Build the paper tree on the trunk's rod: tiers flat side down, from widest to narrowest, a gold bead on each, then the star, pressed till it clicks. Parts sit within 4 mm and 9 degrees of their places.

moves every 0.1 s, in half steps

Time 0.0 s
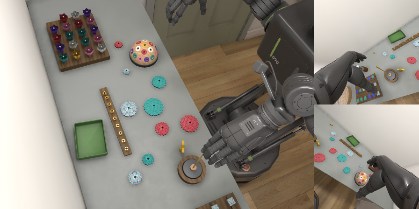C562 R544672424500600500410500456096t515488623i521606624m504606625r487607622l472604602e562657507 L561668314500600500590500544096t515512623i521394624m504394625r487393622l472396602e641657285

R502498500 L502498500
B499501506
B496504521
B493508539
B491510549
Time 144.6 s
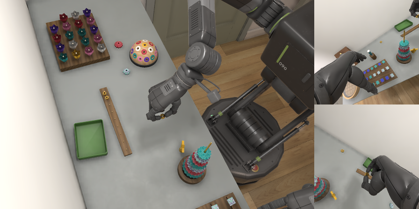C562 R526692340502599486408496461003t517533606i518560608m507543569r490541561l478540556e551641438 L593673279497600508592500539096t515512623i521394624m504394625r487393622l472396602e684667277

R577428441e537464441
R577430441e539468440
R580432440e544468437
R582448440
R582466439i501497498m500500499r500501499
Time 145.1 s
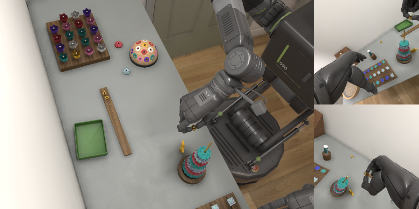C562 R545677325502599486408496461003t517533606i518559608m507543569r490541561l478540556e562633423 L593673279497600508592500539096t515512623i521394624m504394625r487393622l472396602e684667277

R573488446
R553502460
R534506478498500499500
R515502493
R504498500
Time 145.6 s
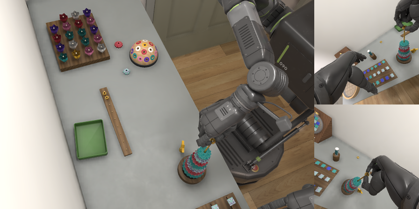C562 R555678317502599486408496461003t517533606i519559608m507543568r490542561l479540555e567632414 L593673279497600508592500539096t515512623i521394624m504394625r487393622l472396602e683667277

R501498503
hold
hold
hold
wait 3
R500498506
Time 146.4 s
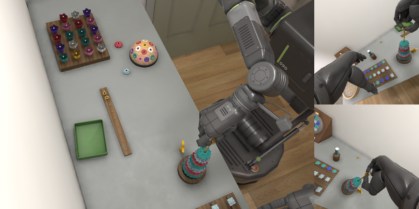C562 R555678317502599485408496461003t517533606i519559608m507543568r490542561l479540555e567632414 L593673279497600508592500539096t515512623i521394624m504394625r487393622l472396602e683667277

hold
hold
hold
R499506502
R499516502
R501526503498500499500
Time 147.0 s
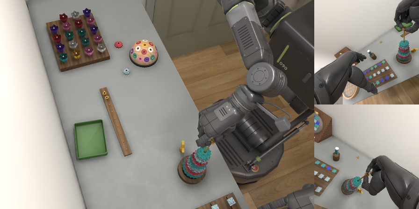C562 R555679317502599485408496461003t517533606i519559608m507543568r490542561l479540555e567632414 L593673279497600508592500539096t515512623i521394624m504394625r487393622l472396602e683667277

R500530504494500498500
R499540504481500493500
R499550504470500489500
R498558506469498486500e462524535
R500558506474498488500
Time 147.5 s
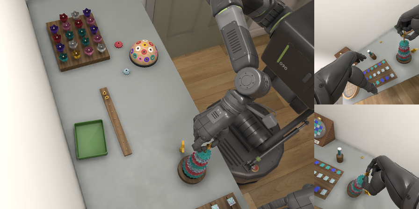C562 R555690317508595470408496462003t518533606i519559608m507543568r490542561l479540555e560637420 L593673279497600508592500539096t515512623i521394624m504394625r487393622l472396602e683667277

R500548504486500493500
R503536503
R501518503498500499500
hold
hold
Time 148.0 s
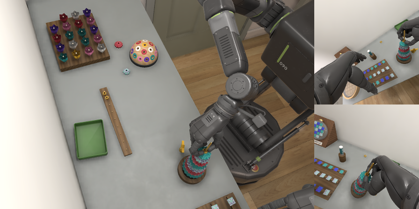C562 R555698317511593464408496462003t518533606i519559608m507543568r490542561l479540555e557640421 L593673279497600508592500539096t515512623i521394624m504394625r487393622l472396602e684667277

hold
hold
R501496503t500501500i500498499
R498492506t501500500i500499500
R492486521t500499500i500501500
